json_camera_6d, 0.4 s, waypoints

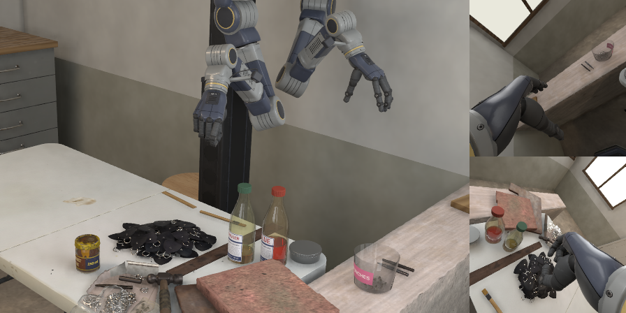R -50 -29 1776, -4 94 35, -19 34 -92, 10, tips 17 28 105, 18 62 106, 6 44 72, -10 41 65, -22 39 59. L 368 -152 1944, -5 94 35, -75 -26 60, 96, tips 15 12 123, 21 -106 124, 4 -106 125, -13 -107 122, -28 -104 102. Camera 859, 5 -94 -35
{"right": {"position": [-0.050, -0.029, 1.776], "rotation": [0.981, 0.104, -0.164, -0.190, 0.337, -0.922], "gripper": 0.010, "thumb": [0.017, 0.028, 0.105], "index": [0.018, 0.062, 0.106], "middle": [0.006, 0.044, 0.072], "ring": [-0.010, 0.041, 0.065], "little": [-0.022, 0.039, 0.059]}, "left": {"position": [0.368, -0.152, 1.944], "rotation": [-0.657, 0.235, -0.717, -0.753, -0.262, 0.604], "gripper": 0.096, "thumb": [0.015, 0.012, 0.123], "index": [0.021, -0.106, 0.124], "middle": [0.004, -0.106, 0.125], "ring": [-0.013, -0.107, 0.122], "little": [-0.028, -0.104, 0.102]}}

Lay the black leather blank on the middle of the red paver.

{"right": {"position": [-0.125, -0.007, 1.736], "rotation": [0.801, 0.238, -0.549, -0.597, 0.255, -0.760], "gripper": 0.014, "thumb": [0.017, 0.027, 0.106], "index": [0.017, 0.067, 0.108], "middle": [0.006, 0.044, 0.074], "ring": [-0.010, 0.041, 0.066], "little": [-0.022, 0.039, 0.060]}, "left": {"position": [0.368, -0.152, 1.944], "rotation": [-0.656, 0.234, -0.717, -0.753, -0.261, 0.604], "gripper": 0.096, "thumb": [0.015, 0.012, 0.123], "index": [0.021, -0.106, 0.124], "middle": [0.004, -0.106, 0.125], "ring": [-0.013, -0.107, 0.122], "little": [-0.028, -0.104, 0.102]}}
